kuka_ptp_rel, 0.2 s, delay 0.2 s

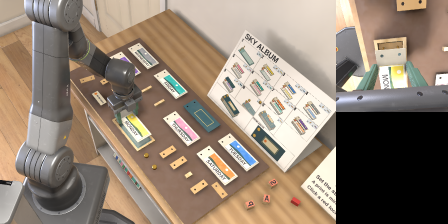R joints 14 35 115 0 30 121, 375 -148 75, 0 0 -100, 70 -71 0, 57. Torso joints 473. Base. Camera -429 -420 1208, 59 9 -80, 15 -99 0

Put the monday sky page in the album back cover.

PTP_REL {A1 -0.01, A2 0.59, A3 0.12, A4 0.00, A5 -0.72, A6 0.00}
GRIP(51.2)
